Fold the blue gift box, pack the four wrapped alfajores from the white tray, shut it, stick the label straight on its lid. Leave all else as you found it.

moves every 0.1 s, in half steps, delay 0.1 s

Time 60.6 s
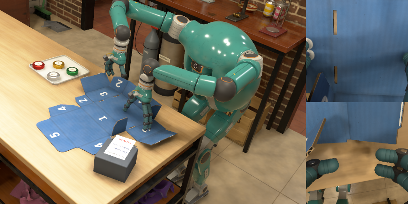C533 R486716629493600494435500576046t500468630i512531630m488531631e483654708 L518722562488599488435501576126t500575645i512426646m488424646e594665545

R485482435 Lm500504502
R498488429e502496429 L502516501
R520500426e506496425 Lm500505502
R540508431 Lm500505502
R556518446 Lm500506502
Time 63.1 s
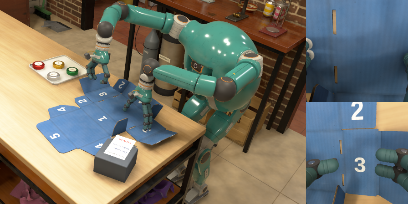C533 R466707596494595468432520570046t500468630i512531630m488531631e483657689 L518722562488598487435502576126t500576645i512426646m488424646e594664545

R429530443478498501500 Lm500513505
R443552464487498502500 Lt500495502
R460572488
R481570500497500501500 Lt500495503m500514505
R493554502
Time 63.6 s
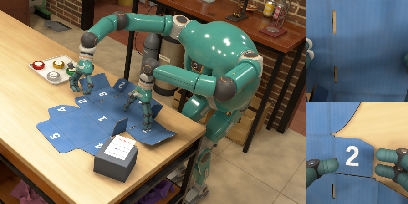C533 R454720588494591459431526567046t500468630i512531630m488531631e483667683 L518722562488598487435502576126t500576645i512426646m488425646e594664545

R499528502
Lt500495502m500514505
Lt500495502
Rm500502502 Lm500515505
R503508497 Lt500494502
R508506484504500501500m500503502
R513506471506498502500
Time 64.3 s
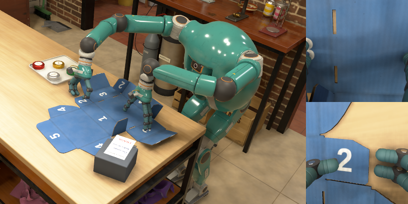C533 R453723588493591459431525567045t500468630i512531630m488530629e484668682 L518722562488598487435502576126t500575646i512426646m488425646e594664545

R512504472504498501500m500503502
R509504486m500502502 Lm500516505
R506504489m500499502 Lm500516504
hold
R505502493m500496501
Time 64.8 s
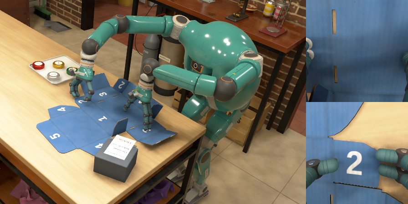C533 R455722585492592461430522568048t500468630i512531630m488535631e485668679 L518722562488598487434502576126t500575646i512426646m488425646e594664545

R504500495m500495501 Lm500516505
R502496494m500494501
R503492492500500500500m500493500
R505488491501502503500m500493499
R505486491503502503500m500492498 Lm500517505
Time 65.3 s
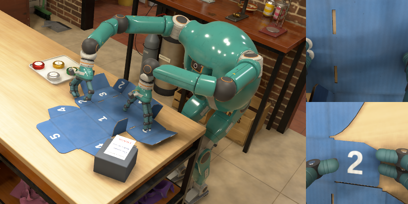C533 R455721584492592461430522568048t500468630i512531630m488535633e485667678 L518722562488598487434502575126t500575645i512426646m488425646e594664545

R508482490505502504500m500490497
R511478487507502505500
R512476483507504505500m500489496
R516478480507504505500m500488496 Lm500517506
R519478477507502505500m500487496
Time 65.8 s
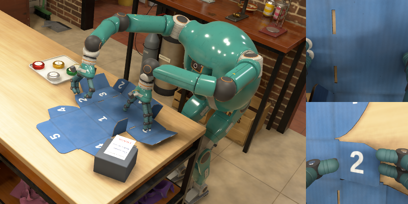C533 R456716583486593467431514571048t500468630i512531630m488535632e487662674 L518722562488598487434502575126t500575646i512426646m488426646e595664545

R522480474507502505500m500487496
R525484473505502504500
R527490472503502503500m500486496
R528496470504502501500 Lt500496501m500517505
R525502473m500487498
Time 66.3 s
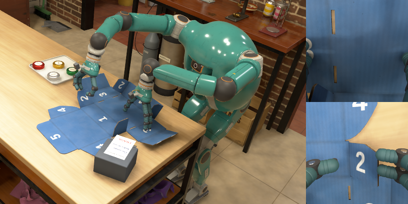C533 R459709579480594473432506573046t500468630i512531630m488532628e490658667 L518722562488598487434502575126t500574646i512426646m488426647e594664545

R501516503499500497500
R474530535496500494500m500493502
R468532542490498488500m500497503
R480524527483494483500m500500504
R487516519481492482500m500503505 Lm500516504
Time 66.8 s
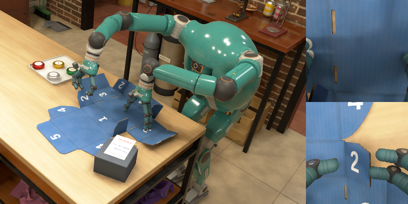C533 R457711582483594470431510572041t500468630i512531630m488522627e487660672 L518722562488598487434502575126t500575645i512426646m488426647e594664545

R487516519482492485500m500505504 Lt500496502
R489528513488496491500m500506503
R491540507m500506500e495512513 L500518500
R497530503e498506506
R497510501
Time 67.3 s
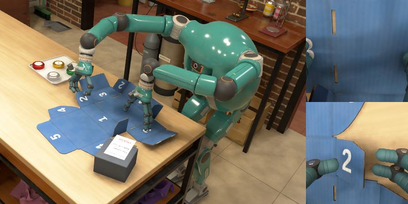C533 R454719586494591458430526566045t500468630i512531630m488529631e484666681 L518722562488598487434502576126t500575646i512426646m488427647e594664545

Lm500515505
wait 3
Lt500497501
R496502499
Lm500514504
hold
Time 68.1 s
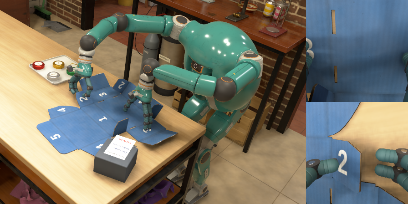C533 R454719586494591458430526566046t500468630i512531630m488531631e484666681 L518722562488598487434502576126t500575645i512426646m488427647e594665545

hold
R514514478501498498500
R528520459
R529496460500498500500
R524460468
R531448462
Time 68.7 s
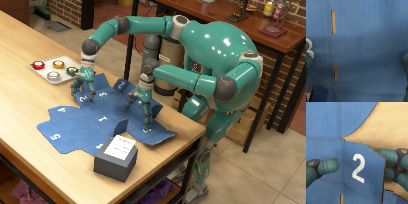C533 R459719580495591458429526565046t500468630i512531631m488531631e486666675 L518722562488599487434502576126t500575645i512426646m488427647e594664545

R542456447 Lm500513504
R552480438 Lt500498501
R555504437
R547526447
R534540459m500499499
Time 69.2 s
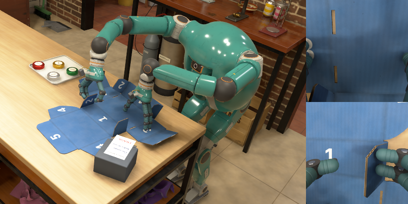C533 R470712567495591458429526565046t500468630i512531631m488532631e490663665 L518722562488598487434502576126t500575645i512426646m488427647e594665545

R520546473
R514542484 Lm500512504
R505530491m500499500
R501512498
R490484509 Lt500498501
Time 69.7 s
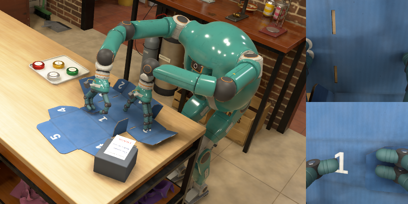C533 R476720561495591458429526565046t500468630i512531631m488530628e494667659 L518722562488598487435502576126t500575646i512426646m488427647e594665545

R477454523m500500503
R457444544m500501502
R447460558
R445484559 Lm500511504
R454500549m500500499
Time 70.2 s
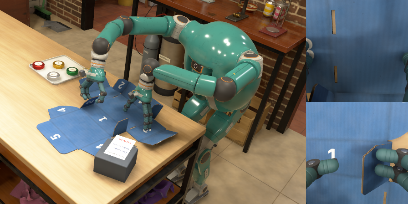C533 R467710571495591458429526565046t500468630i512531631m488531631e488663669 L518722562488598487435502576126t500575646i512426646m488427647e594665545

R473504528
hold
Lt500499500
Lm500511504
hold
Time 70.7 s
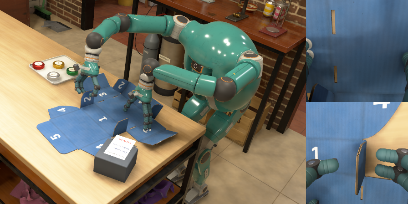C533 R462711576495591458429526565046t500468630i512531631m488531630e487663673 L518722562488598487435502576126t500575646i512426646m488427647e594664545

R498502499502500501500t500506500i500496500m500496500
R498506499511502504500t500507500i500495500m500495500 L500520500501502498500t500499501
R501512498521506506500i500495500 L500524500499502497500
R501514498525508507500t500503500i500495500m500495500 L500526500497502497500m500510503
R500514500525506507500t500502500i500495500m500495500 L500528500495502496500t500498501
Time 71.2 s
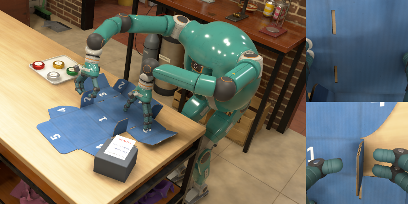C533 R463712576492594468430517569035t500474630i512526631m488526630e490662666 L518722562489598487435502576126t500575645i512426646m488427648e594664545

R499514502524506509500t500502500i500495500m500495500 L499530502496502494500
R500514500524506509500t500502500i500495500m500495500 L499534502494502494500m500508502
R498510499515504505500t500503500i500495500m500495500 L497536501493502491500m500507502
Rt500503500i500495500m500495500 L499538502t500496501
R494504500t500504499i500495500m500495500 L499538504m500506502
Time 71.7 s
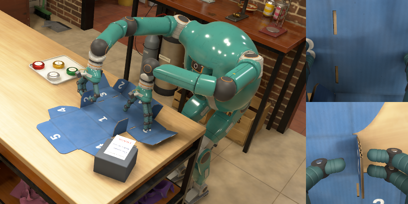C533 R463715577484598485433500574026t500477630i512520631m488520630e495661657 L518722562488598486435503576126t500577645i512426646m488429648e594664545

Rt500504499i500495500m500495500 Lm500505502
Rt500504500i500495500m500495500 Lt500496502m500505502
Rt500504500i500495500m500495500 L499538502t500496502
Rt500504500i500495500m500495500 Lt500495502
Rt500504500i500495500m500495500 L499538502491500488500t500495502m500505501
